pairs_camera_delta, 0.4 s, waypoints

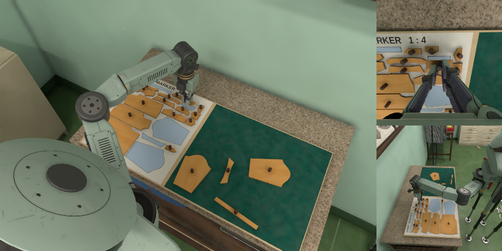R -6 -109 1233, 2 55 83, 86 41 -29, 11. Base. Camera 1042, -2 -55 -84

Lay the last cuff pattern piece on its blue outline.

position x=+0 y=+11 z=+18 rotation rx=+0.1 ry=+0.0 rz=+0.0 grip=-11 | base forward=+0 left=+0 turn_left=+0.0
